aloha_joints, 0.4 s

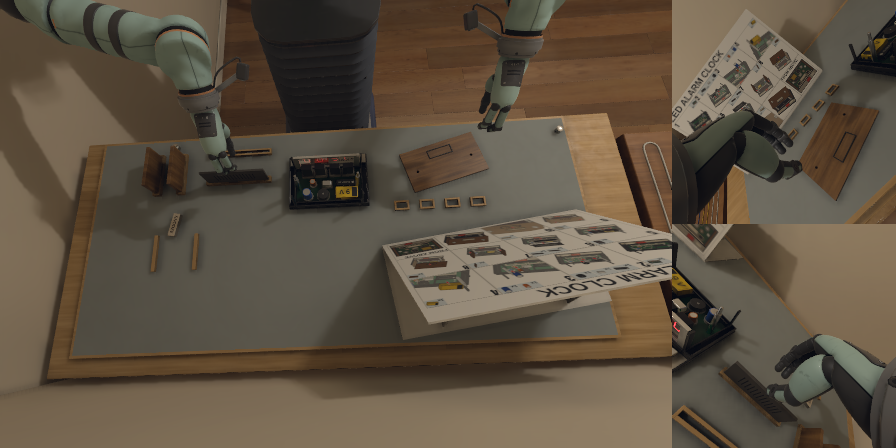R joints 73 66 -66 121 73 -89 103, 510 -177 116, 0 0 -100, 100 1 0, 19, tips 13 23 104, 18 55 105, 4 55 105. L joints 87 99 -91 128 72 -52 75, 466 321 136, 0 0 -100, -100 8 0, 21, tips 13 -23 105, 18 -56 106, 3 -56 105. Torso joints 216. Base. Camera 813 46 682, -27 -3 -96, 5 100 -5
[1.520, 1.730, -1.580, 2.237, 1.262, -0.912, 1.314, 0.26, 0.013, -0.023, 0.105, 0.018, -0.056, 0.106, 0.003, -0.056, 0.105, 1.276, 1.147, -1.153, 2.117, 1.281, -1.561, 1.801, 0.23, 0.013, 0.023, 0.104, 0.018, 0.055, 0.105, 0.004, 0.055, 0.105, 0.216, 0.000, 0.000, 0.000]

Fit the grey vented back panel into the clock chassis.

[1.519, 1.729, -1.580, 2.236, 1.261, -0.913, 1.314, 0.25, 0.013, -0.023, 0.105, 0.018, -0.057, 0.106, 0.003, -0.056, 0.105, 1.214, 1.181, -1.152, 2.106, 1.217, -1.490, 1.756, 0.24, 0.013, 0.024, 0.104, 0.018, 0.055, 0.105, 0.004, 0.055, 0.105, 0.216, 0.000, 0.000, 0.000]
